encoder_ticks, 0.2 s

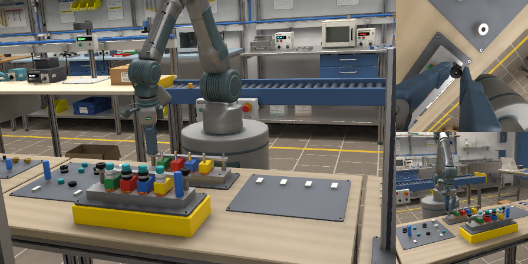R joints 23 17 123 -8 47 -122, 387 -176 83, -16 -4 -99, -95 -26 16, 24. Torso joints 115. Base. Camera 1765 273 496, -95 -20 -25, -19 98 -6
2307,2243,3451,1960,2584,657,24,115,0,0,2048

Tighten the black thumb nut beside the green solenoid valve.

2326,2250,3438,2024,2608,921,13,115,0,0,2048
